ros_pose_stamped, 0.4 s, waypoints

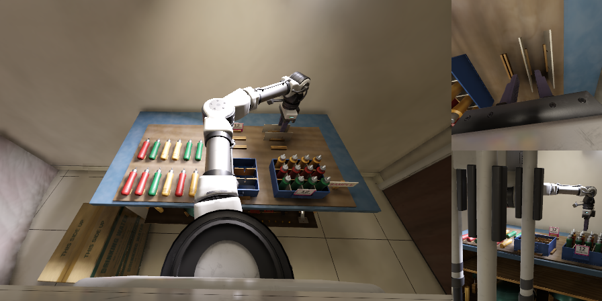R 813 -264 912, -1 0 -100, 100 -1 -1, 33. Base. Camera 244 1 1451, 61 1 -79, 2 -100 0
pose: {position: {x: 0.8128, y: -0.2637, z: 0.9116}, orientation: {x: -0.709, y: -0.705, z: 0.003, w: 0.002}}
gripper: {position: 0.0330}
base: {forward: 0.0000, left: 0.0000, turn_left: 0.000}

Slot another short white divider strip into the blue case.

pose: {position: {x: 0.8142, y: -0.2630, z: 0.8863}, orientation: {x: -0.710, y: -0.704, z: 0.002, w: -0.005}}
gripper: {position: 0.0250}
base: {forward: 0.0000, left: -0.0001, turn_left: 0.000}
